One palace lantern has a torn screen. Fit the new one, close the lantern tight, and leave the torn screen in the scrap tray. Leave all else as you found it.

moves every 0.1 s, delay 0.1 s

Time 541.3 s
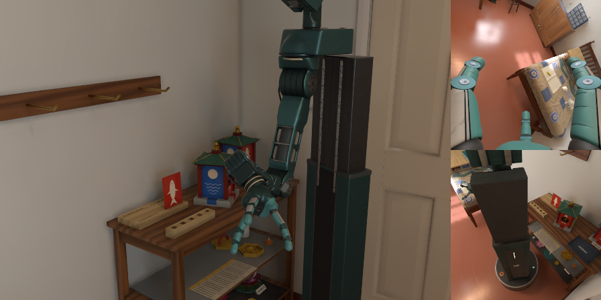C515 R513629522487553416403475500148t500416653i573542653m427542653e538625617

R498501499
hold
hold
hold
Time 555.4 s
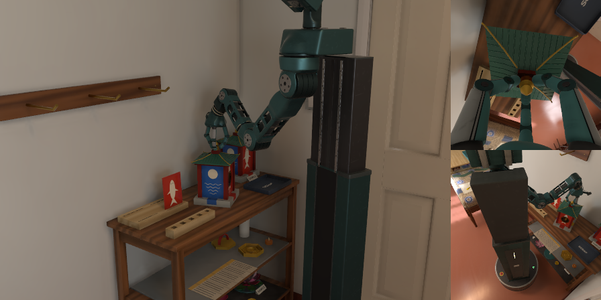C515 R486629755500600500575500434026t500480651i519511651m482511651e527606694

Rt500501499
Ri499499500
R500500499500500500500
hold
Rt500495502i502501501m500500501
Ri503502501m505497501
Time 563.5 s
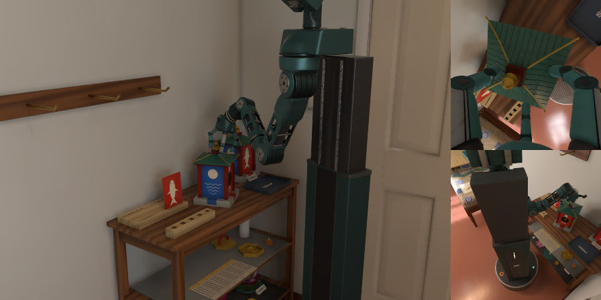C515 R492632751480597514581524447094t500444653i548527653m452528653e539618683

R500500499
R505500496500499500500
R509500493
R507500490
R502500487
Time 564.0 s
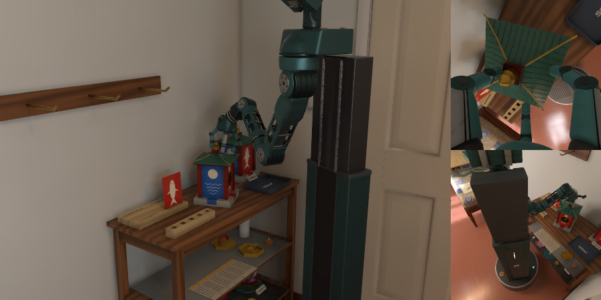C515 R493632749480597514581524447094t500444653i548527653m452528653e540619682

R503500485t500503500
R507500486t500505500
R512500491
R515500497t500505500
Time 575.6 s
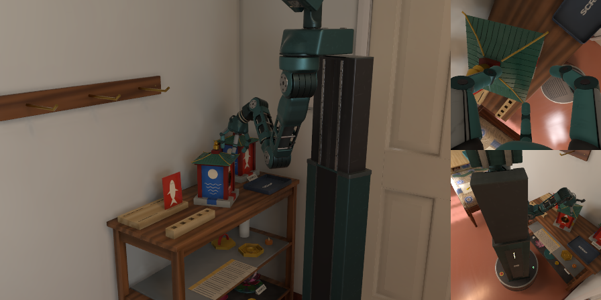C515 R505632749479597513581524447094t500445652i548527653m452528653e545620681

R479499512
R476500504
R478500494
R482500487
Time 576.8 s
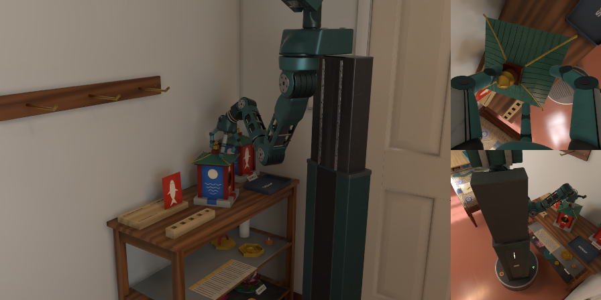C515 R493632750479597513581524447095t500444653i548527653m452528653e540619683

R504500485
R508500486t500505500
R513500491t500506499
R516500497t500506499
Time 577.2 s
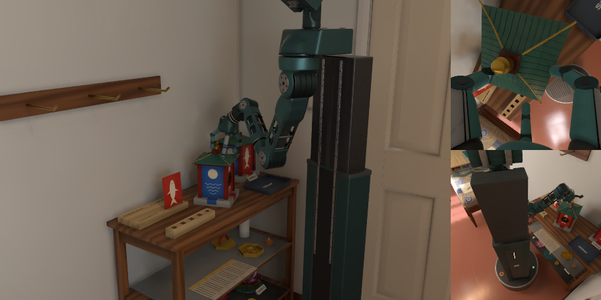C515 R495632744480597513582524448096t500441653i548527653m452528653e541621679

R516500503
R514500509
R510500514
R504500516t500499501
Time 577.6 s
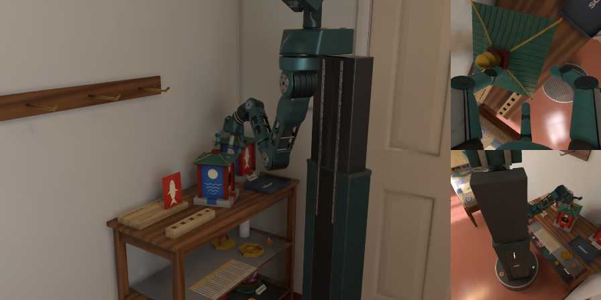C515 R501632744479597513582525448092t500447652i548527653m452528653e544622678

R498500515t500497501
R493500512t500496501
R488501507t500495500
R484500503t500495500
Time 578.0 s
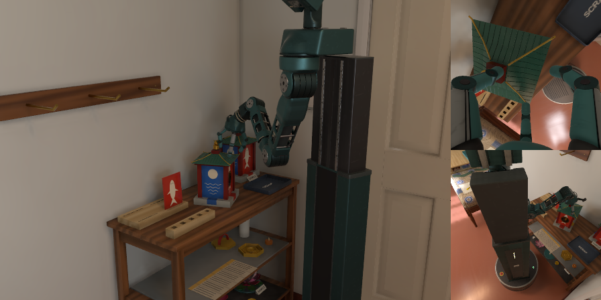C515 R501632750480597513581524447092t500448653i548527653m452528653e543619683

R484500496t500496500
R486501490t500498500
R491501486
R494500485t500502500
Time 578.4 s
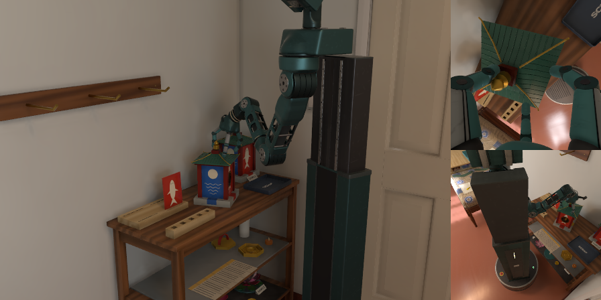C515 R495632750480597513581524447097t500440653i548527653m452528653e540619683

R492500489t500503500
R488499497t500504500
R493500509
R501500518
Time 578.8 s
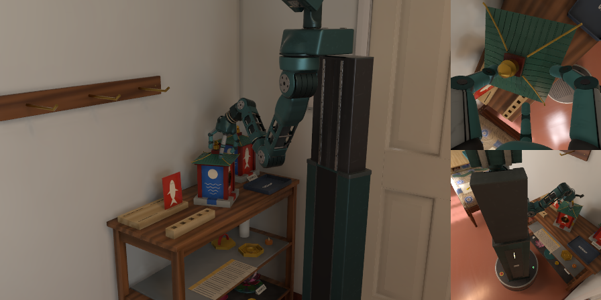C515 R491632746480597513581524447095t500443652i548527653m452528653e539620680

R504500515
hold
R501499500
hold
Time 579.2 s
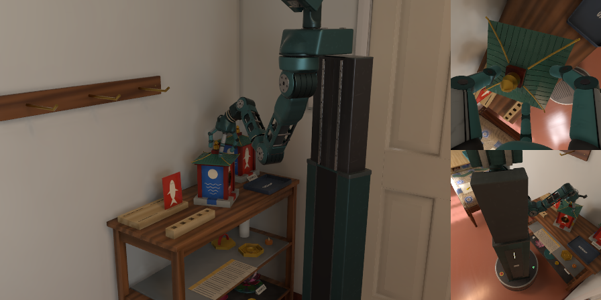C515 R492632751480597513581524447094t500444652i548527653m452528653e539618684

hold
hold
R497498502499501499500t500505500i496497500m505497500
R494495504498503498500t500511500i491495500m510494500
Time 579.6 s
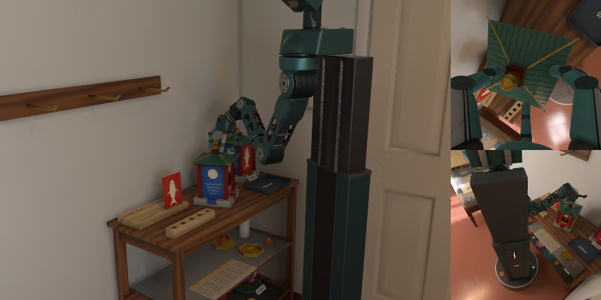C515 R492632751480597513581524447094t500444652i548527653m452528653e539618684

R491494505497504496500t500512500i490494500m510494500
R490494505497505495500t500512500i490494500m510494500
R491495504496506494500t500512500i489494500m510494500
R492496504495506494500t500512500i489494500m511494500
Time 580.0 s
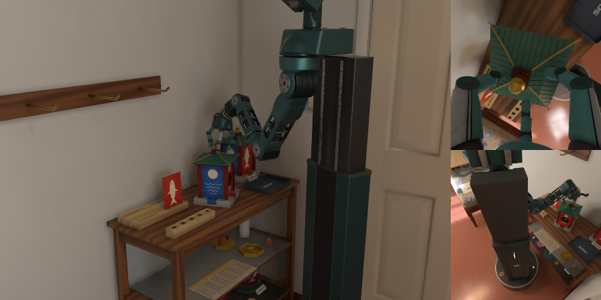C515 R489630753485598510580518442072t500456653i538522653m462522653e534614688

R493496504495506494500t500512500i489494500m511494500
R495497503495506494500
R497498502496506494500t500508498i490494497m510494497
R498499501497505495500t500502500i498499500m502499500
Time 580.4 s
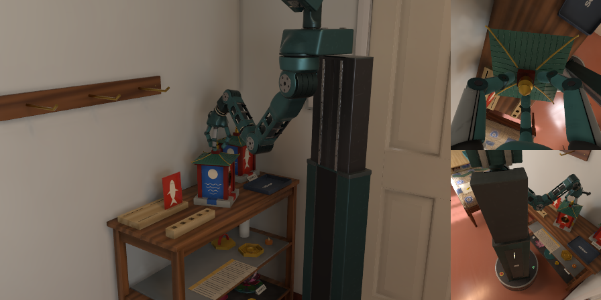C515 R486629754495600504575506434044t500470653i527515653m473515653e529609692

R499499501498503497500t500503499i496498499m504498499
Rt500512496i485492494m514492494
R500500500t500501500i499499500m501500500
Rt500506498i492495497m508496497
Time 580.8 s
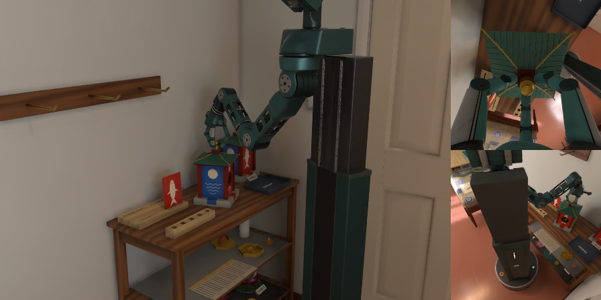C515 R486628755500600500572500430031t500476651i520512651m480512651e526606694

Rt500494503i505503502m494503503
Rt500497502i505503502
Rt500498502i504502502
Rt500506501m498501501
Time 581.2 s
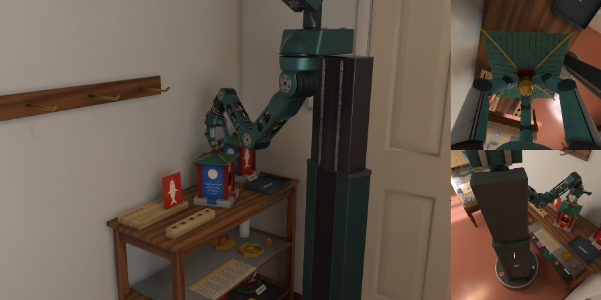C515 R486628755500600500572500430030t500476652i520512652m480511652e526606694

Rt500509500
Rt500508497i489494496m511493496
Rt500502500i498499500m502499500
Ri494497500m505497500
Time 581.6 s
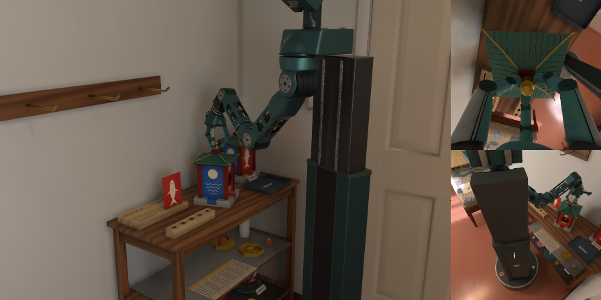C515 R486628755500600500572500430027t500482653i520512652m479512652e526606694

Rt500504499i497498499m502499499
Rt500512494i486492493m513493493
Rt500516492i482490489m517490490
R500500499500495499500m515491491
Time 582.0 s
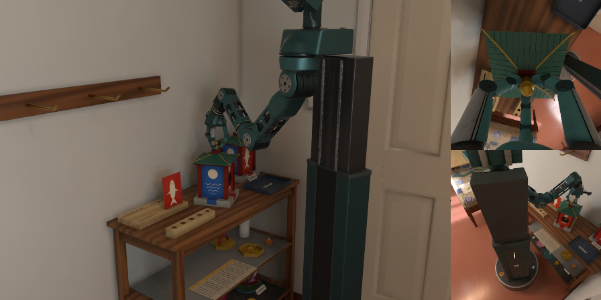C515 R486628755500600500572500430021t500483652i517510652m483510651e526606694

R500500499500489499500
R500499499500480500500i483490490
R501499499500472500500t500515492i482489489m515491492
R501500500500467500500t500516491i481489488m516491491
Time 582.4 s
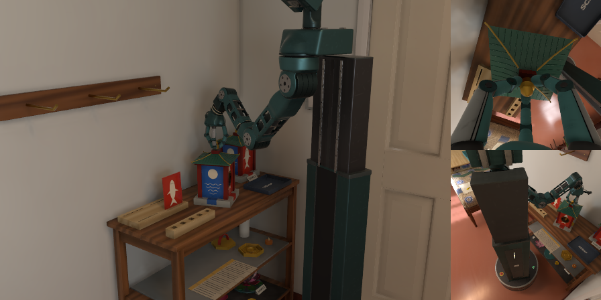C515 R485629755500600500582500443019t500484652i517510651m485509650e527605695

R500500500499465500500t500518490i478487486m518489489
R501499500499465500500t500519489i477486484m520488487
R501499500500465501500m520488488
R500498500500466501500
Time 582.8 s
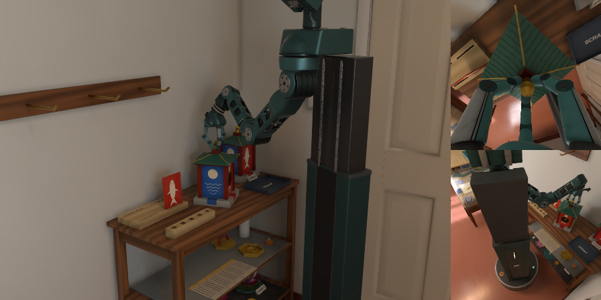C515 R485629755501600500599499490018t500484651i517510651m485509650e528601700

R500497500500469500500i477486485
R500497500500476500500
R500498500500484500500
R500498500500492500500
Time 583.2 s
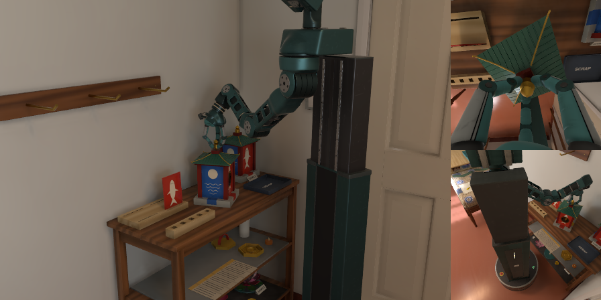C515 R485628755500600500594500534018t500484651i517510651m485509650e527595705

hold
hold
hold
R504494501500502500500
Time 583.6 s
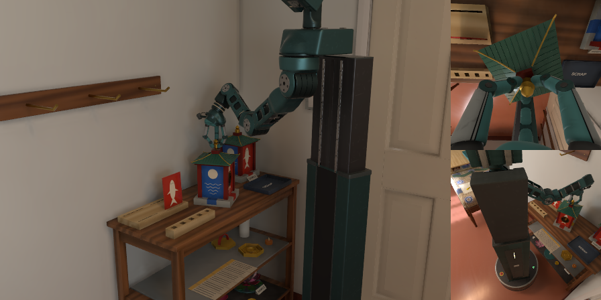C515 R485628755500600500592500540018t500484651i517510651m485509650e527594706

R511489502500506500500i476485484m519489489
R527493504500516500500
R544502505500526500500
R554507506500532500500
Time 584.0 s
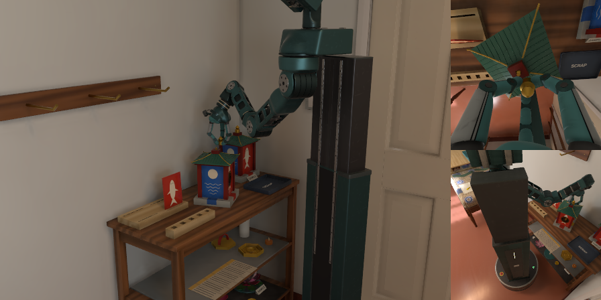C515 R493625756500600500597500525018t500485651i517510651m485509650e530596706

R557507507500533500500
R556510507500534500500
R554514506500534500500
R550523505500533499500
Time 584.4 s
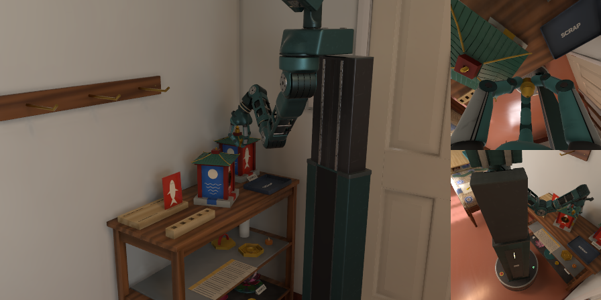C515 R517629758499600500597501476018t500485651i517510651m485509650e544606700

R545533503500531499500
R533545499500526500500
R520554497500520500500
R506558495500513499500
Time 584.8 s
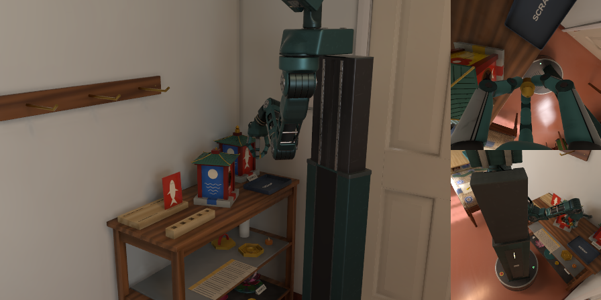C515 R534645759499600500578501438018t500485651i517510651m485509650e552615691

R496559493500507499500
R490560492501504499500
R489559492501504499500
R491555492501503500500
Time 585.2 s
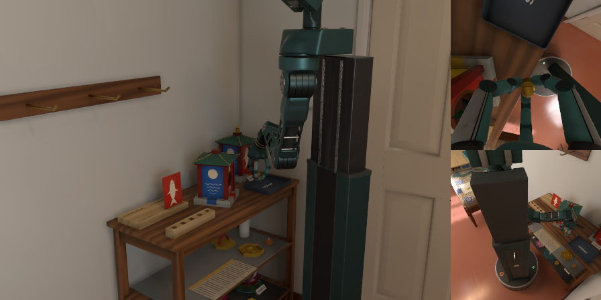C515 R533670756500600500571499429018t500485651i517510651m485509650e552622680

R492549493500503500500
R495536496
R497521499
R499509500
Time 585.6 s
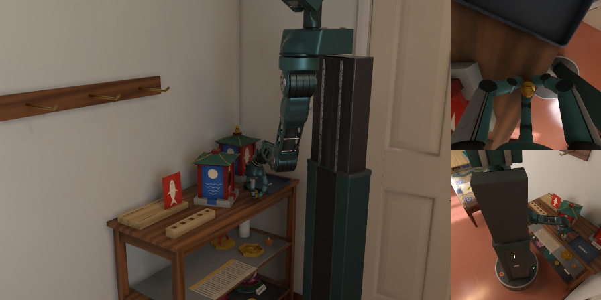C515 R530689754501600499568499426018t500485651i517510651m485509650e551623676

Ri476485483m519490489
hold
Ri475485483m519490490
R500500500t500513493i481488488m515493493
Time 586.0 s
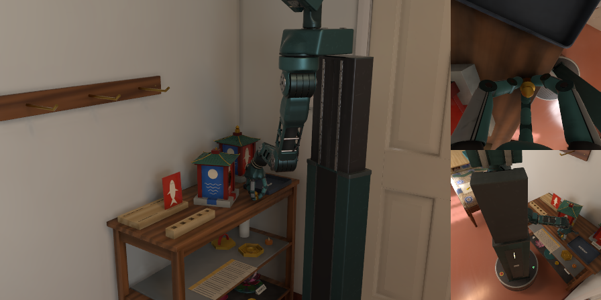C515 R530690754501600500568499427018t500485651i517510651m485509650e551623676

Rt500505498i493496497m505497498
Rt500499500i501500500m500500499
Rt500499500m499501500
Rt500498500i501501500m499501500
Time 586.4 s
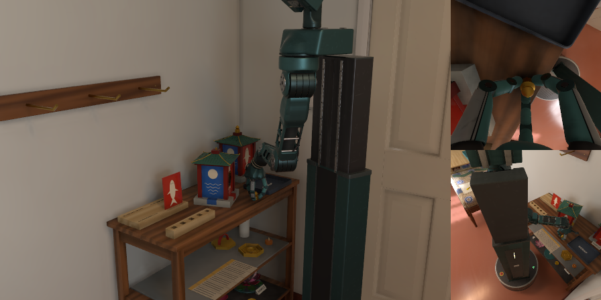C515 R530690754501600500568499427021t500484651i518511652m484509651e551623676

Rt500498500i501501500m498501500
Rt500497500i503502500m497502500
Rt500497500
Rt500497500i503502500m499501500
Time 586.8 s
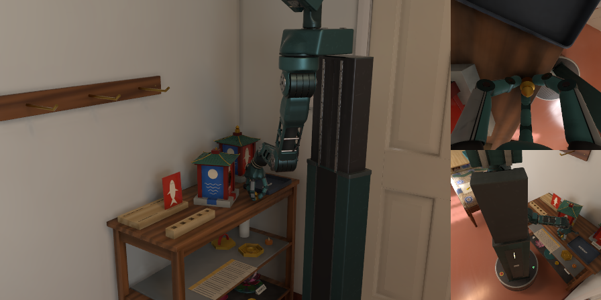C515 R530690754501600500568499427026t500481651i520511651m481511651e551623676

Rm501499500
Rt500498500
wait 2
R500492499501500500500t500492501i507504501m494504501
R500483498503498499500t500486501i514508501m488507501
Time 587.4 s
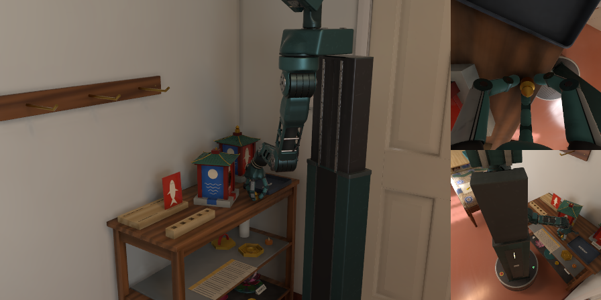C515 R530690754501600500568499427029t500478651i522513651m482511651e551623676

R503469494509493495500t500486501i510506501m487507501
R507457490516488490500
R509448486519486487500i501500500
R510445484519485485500m498501500
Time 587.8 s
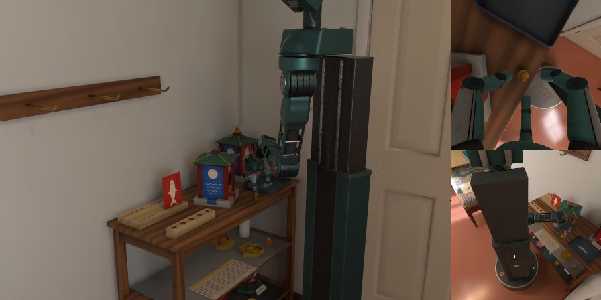C515 R532675752509598517576504436056t500464652i533519652m469518652e552627668

R510444484518485484500
R509445486517486483500
R503444488516487483500
R496444489515486483500
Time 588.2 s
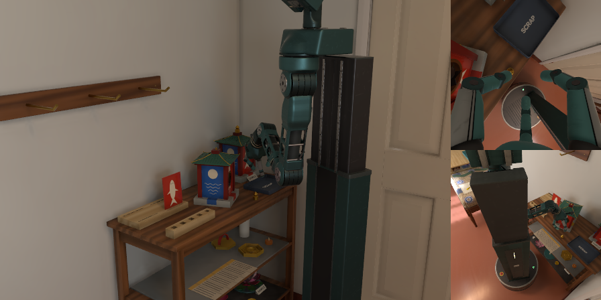C515 R536651746525586545589499454058t500463652i533519652m468518652e553630655

R485447493513484484500
R473453497511484485500
R461461503509484487500
R453470507506484489500
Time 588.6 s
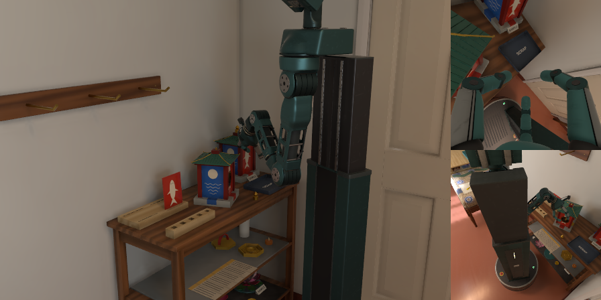C515 R528629744530569566595484474058t500463652i533519652m468518652e550630655

R448478510503486491500
R446483511501487493500
R445486511500488493500
R446488512499489492500
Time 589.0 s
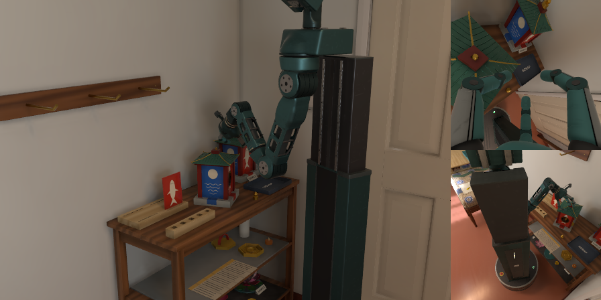C515 R506620749524563574596472493058t500463652i533519652m468518652e539626666

R450494511498490492500
R459502509498492493500
R476511505499495496500
R491514501
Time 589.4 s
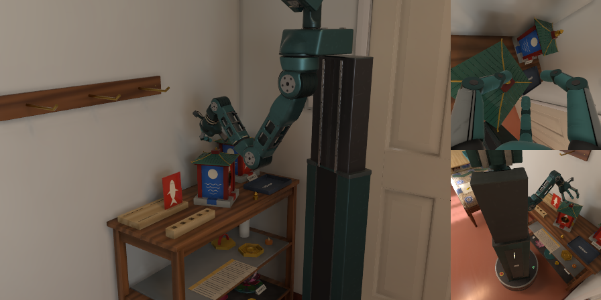C515 R486618754521562576592461505058t500463652i533519652m468518652e526619674

R499510500
R501504500500500500500
R501501500
hold
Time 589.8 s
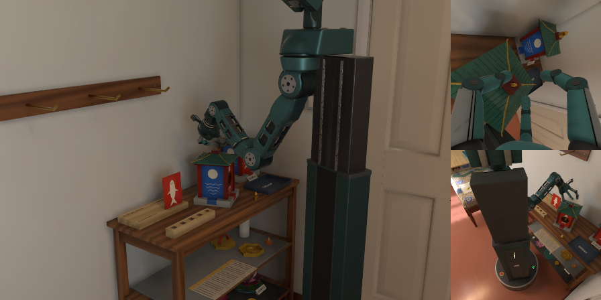C515 R485622754521562576592461506058t500463652i533519652m468518652e526619673

Rt500501500i498499500m501499500
R501504501t500505499i494496499m506497499
R502509503t500501500i499499500m501499500
R502516504t500506499i492496498m508496498
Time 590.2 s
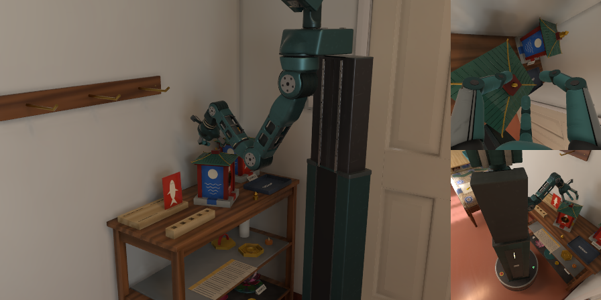C515 R485623754521562576592461506052t500466652i530517652m471517652e526619673

R501520504t500499501i501501501m498501501
R500518503
R500513501t500497501
R500506500i502501500
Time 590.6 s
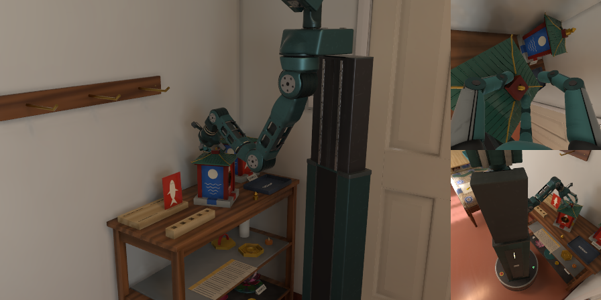C515 R486631756521562576592461506051t500466652i529517653m471517652e528621671

hold
R500500500
hold
Rt500503500i498499500m503498500
Rt500509500i493496500m507496500
Rt500502500i498499500m502499500
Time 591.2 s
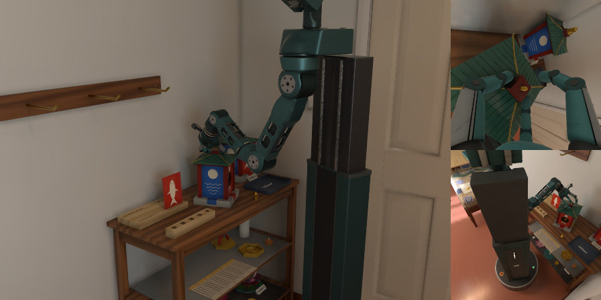C515 R486632756521562576592461506051t500466653i530517652m471517653e529621671

Rt500506498i492495497m508495497
Rt500503500i498499500m503498500
Rt500505500i497498500m504498500
Rt500498501i499499502m498501501
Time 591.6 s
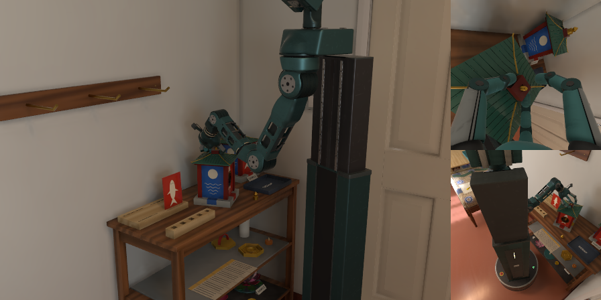C515 R486632756521562576592461506039t500472652i524514651m476514652e529621671

Ri497498501
Rt500504499i497498499m505497498
Rt500512496i490494495m513492495
Rt500517494i485491491m520489491
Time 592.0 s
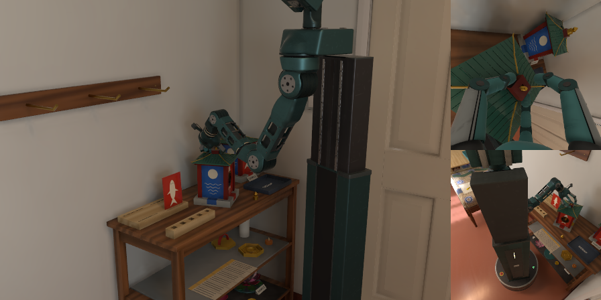C515 R486632756521562576592461506037t500473652i521512652m476514652e529621671

Rt500514495i488493494m517490493
Rt500514495m517490492
R500494500m518490492
R500488500
